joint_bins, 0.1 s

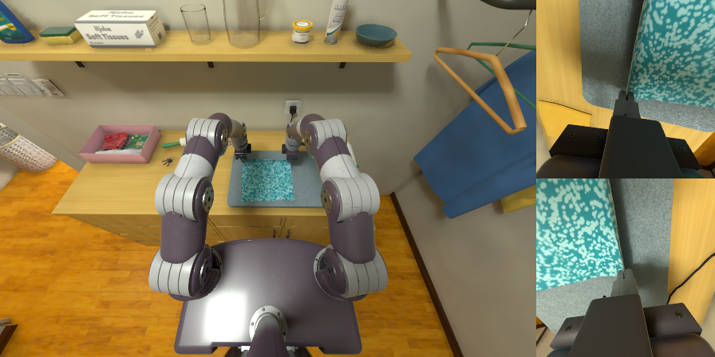R joints -9 51 23 61 -2 38 -80, 587 -109 963, 12 0 -99, 99 1 12, 2. L joints -7 51 22 62 -1 38 -82, 588 124 964, 12 0 -99, -99 0 -12, 2. Torso joints 819. Base. Head 0 57. Camera 16 0 1682, 54 0 -84, 0 -100 0

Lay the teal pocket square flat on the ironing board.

128 121 131 134 128 126 128 0 127 124 128 131 126 132 130 0 128 128 128 128 128 128
